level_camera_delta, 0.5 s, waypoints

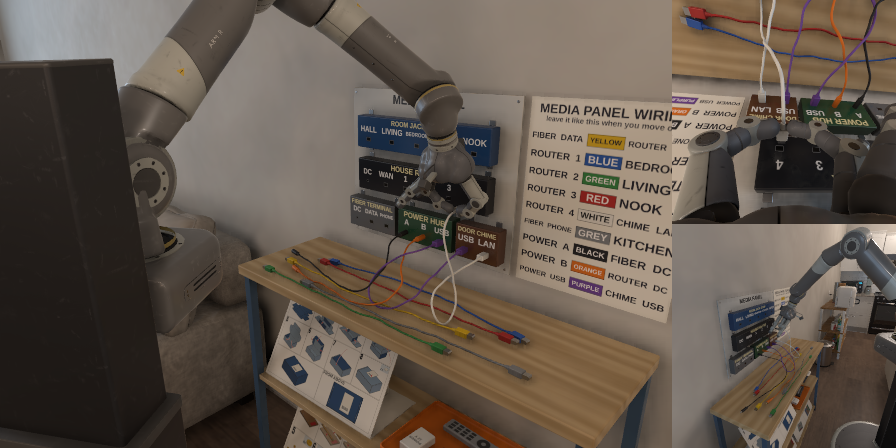R 254 358 1100, 24 92 30, -73 -3 68, 8, tips 0 -18 158, 30 126 156, 0 14 160, -30 114 166. Base. Camera 582, -1 33 95, 100 3 0

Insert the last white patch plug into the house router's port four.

R516496514500502500492t500508496i500500500m500489494r500503498 B500500500
